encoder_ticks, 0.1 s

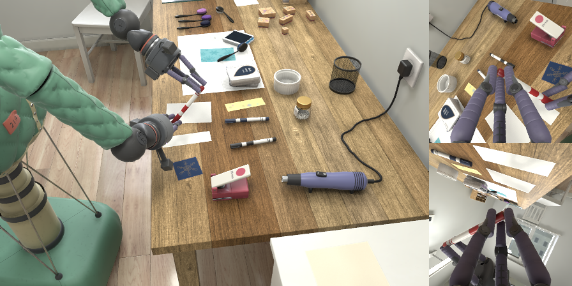R joints 9 61 10 80 67 47 158, 622 8 856, 18 87 -46, -62 -27 -74, 16. L joints -6 14 70 60 9 -17 147, 694 48 953, 79 -24 -56, -31 -95 -3, 14. Torso joints 252. Camera 857 -763 1531, -11 71 -69, 99 12 -3
2150,2745,2166,2956,2812,2587,3842,16,1984,2203,2846,2731,2150,1860,3719,14,252

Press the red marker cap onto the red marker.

2148,2738,2164,2950,2842,2597,3823,0,1984,2214,2851,2739,2151,1885,3720,0,252
